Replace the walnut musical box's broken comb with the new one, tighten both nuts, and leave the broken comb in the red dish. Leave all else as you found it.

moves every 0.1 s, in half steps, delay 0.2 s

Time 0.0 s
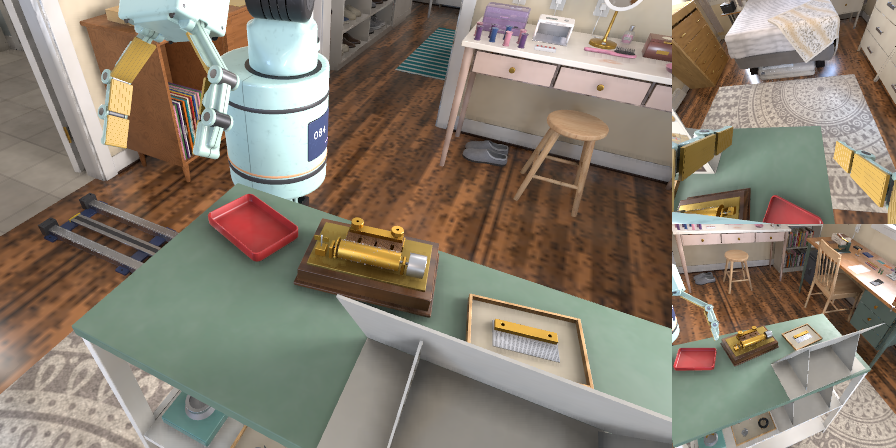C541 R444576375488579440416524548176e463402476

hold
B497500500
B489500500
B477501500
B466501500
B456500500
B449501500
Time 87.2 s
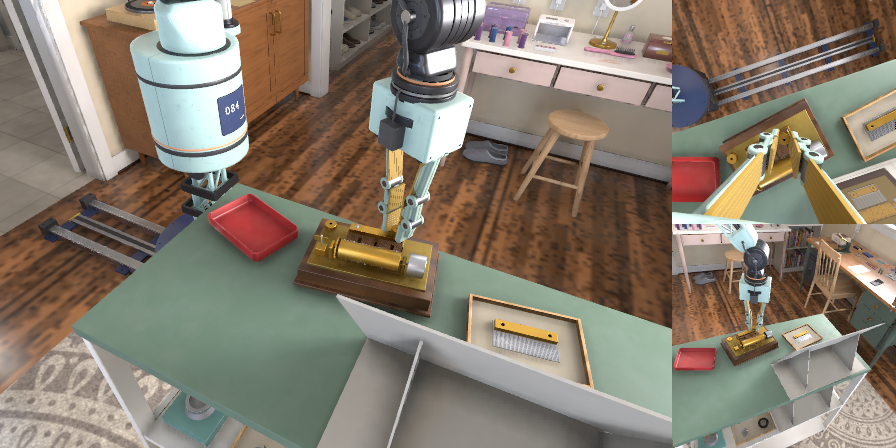C541 R533617392500600500577500437021e482450459

R500500500500418500500
R500500502500420500500
R500500502500420500500
R500500502500420500500
R498500502500420500500
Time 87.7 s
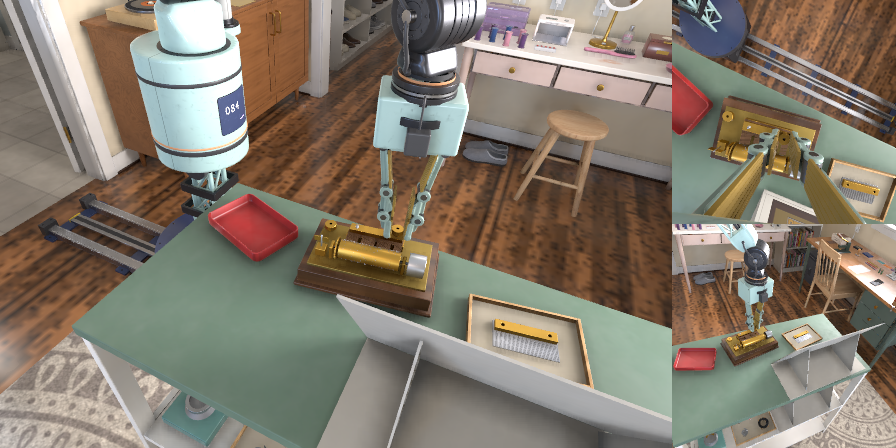C541 R533617392500600500600500509021e482450459

R498500502500418500500
R498500502500418500500
R498500500502420502500
R498500500500420502500
R498500500500420500500
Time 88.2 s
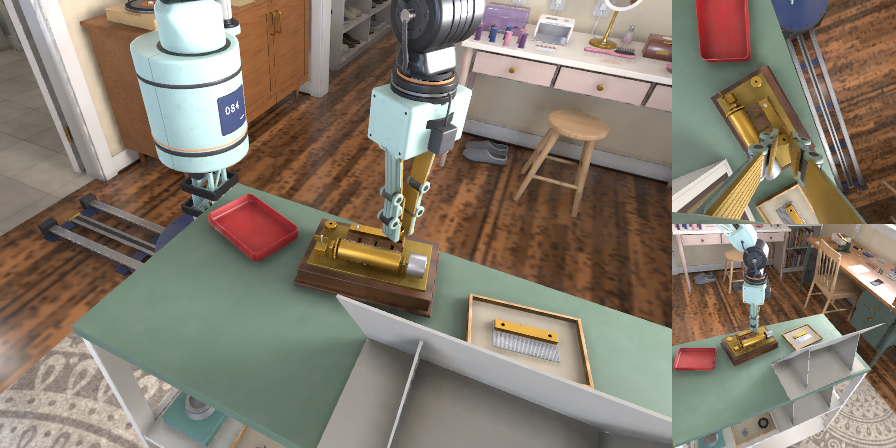C541 R534617392501600500571500570021e482450459

R498500500500420500500
R498500500500420502500
R496500500500420502500
R496500500500420500500
R496500500500418500500
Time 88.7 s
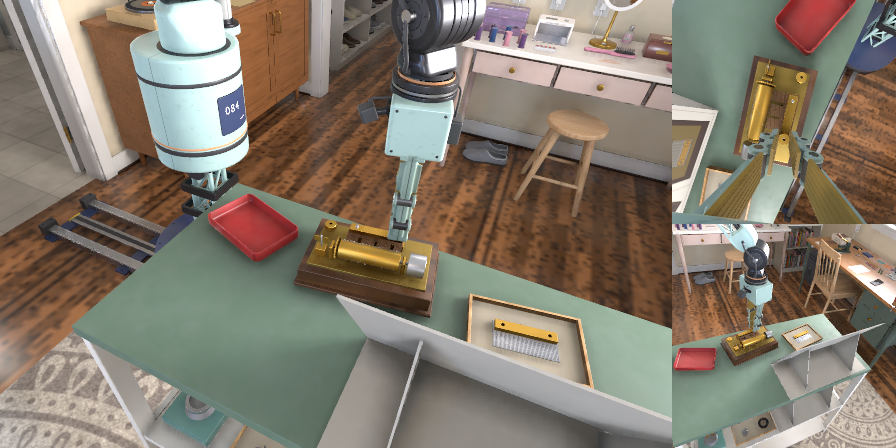C541 R534617392500600500495500600021e482450459

R498500500498418502500
R496500498498420502500
R498500498500420500500
R498500498500420500500
R498500498500424500500
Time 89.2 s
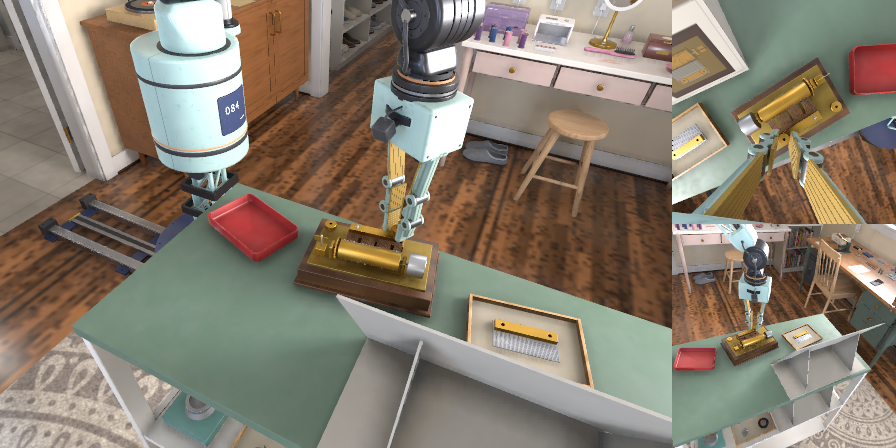C541 R533617392500600500432500573021e482450459

R498498498498438500500
R498496498498454502500
R498496498500464502500
R498496498500464500500
R498498498500464500500
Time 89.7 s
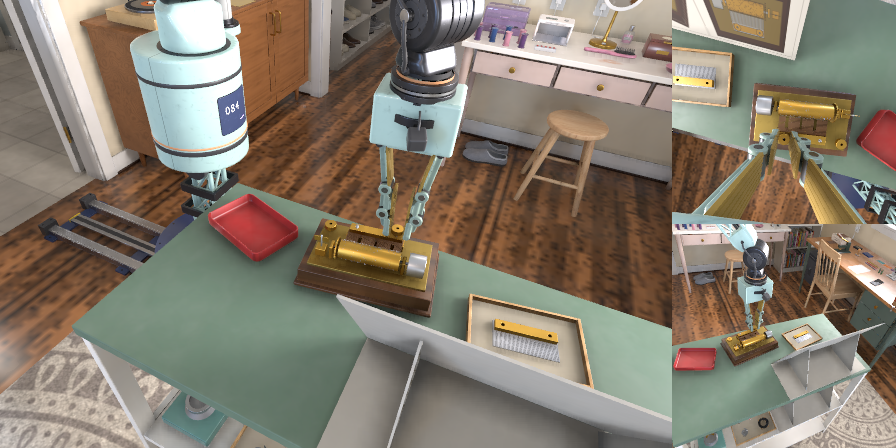C541 R533617392500600500403500523021e482450459

R498496498498468500500
R500498498500480500500
hold
hold
hold
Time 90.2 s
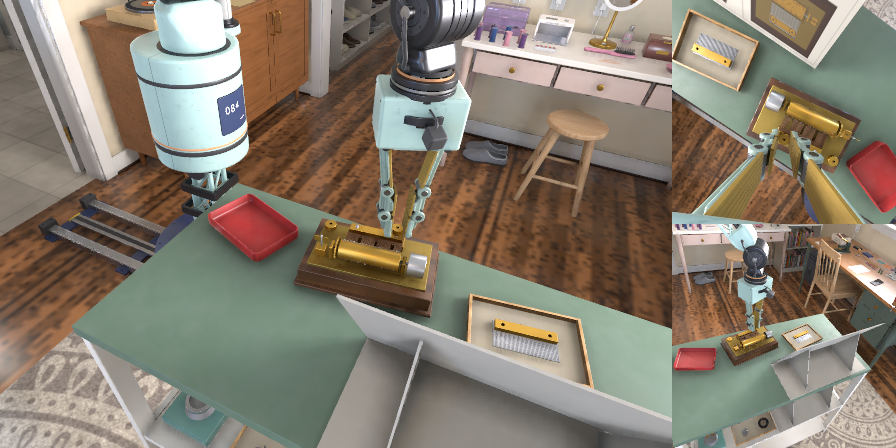C541 R533616392500600500400500497021e482450459

R500492500500514500500
R502484500500528500500
R506480501500548500500
R512486499500564500500
R518492498500572500500
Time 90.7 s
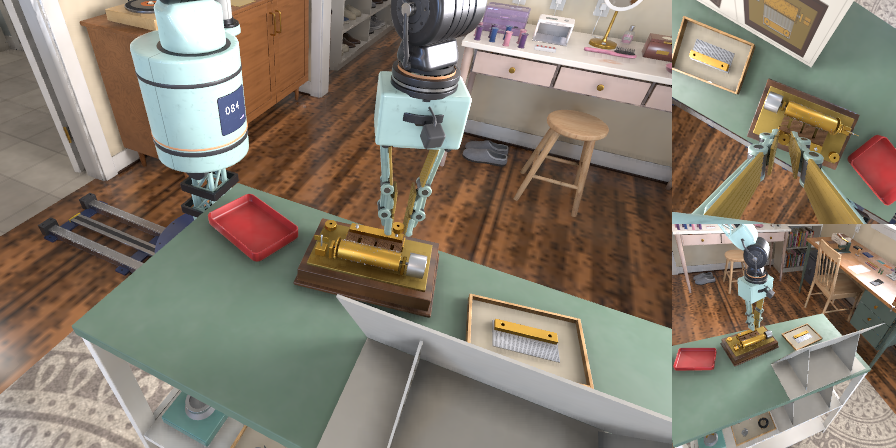C541 R533614392500600500401500512021e481448460

R523498496500572500500
R527500495500572500500
R531500495500572500500
R530500497500572500500
R528502497498572498500
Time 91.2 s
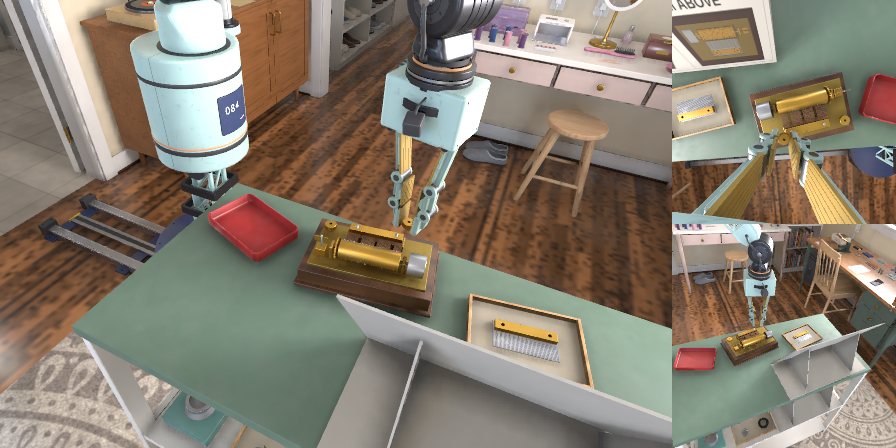C541 R539613391500600500430500572021e485451460

R520508498500574498500
R514514499500574498500
R508518499500572500500
R504520498500572500500
R502522498498570500500
